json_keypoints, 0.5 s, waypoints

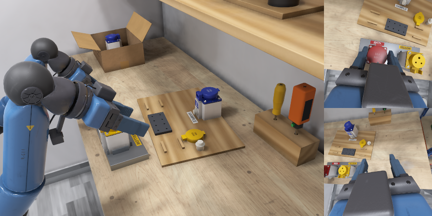R 545 -279 262, 76 11 -65, 14 -99 0, 65. L 542 109 142, 61 -1 -79, -3 -100 0, 59. Base. Camera 423 -783 614, 30 79 -54, 92 -39 -7
{"right": {"points": [454.7, -291.9, 339.3, 539.4, -236.7, 261.9, 551.3, -321.1, 261.6]}, "left": {"points": [469.4, 110.3, 237.0, 541.5, 68.9, 141.8, 543.5, 148.3, 141.9]}, "base": [0.0, 0.0, 0.000]}

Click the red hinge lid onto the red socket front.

{"right": {"points": [455.0, -292.0, 339.1, 539.7, -236.8, 261.7, 551.6, -321.2, 261.5]}, "left": {"points": [470.7, 109.6, 232.0, 542.8, 72.9, 136.8, 544.6, 142.7, 136.8]}}
